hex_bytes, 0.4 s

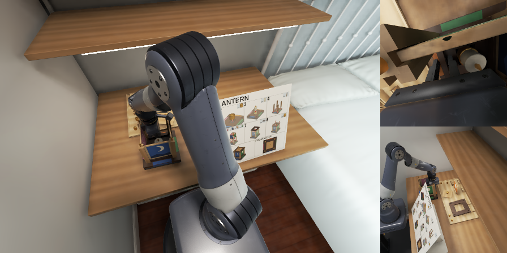R -146 611 408, 11 99 3, 24 0 -97, 24. Base. Camera 655, 0 80 60, 100 0 0

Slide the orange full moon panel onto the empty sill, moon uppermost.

80A7F774E800800800C86800800800
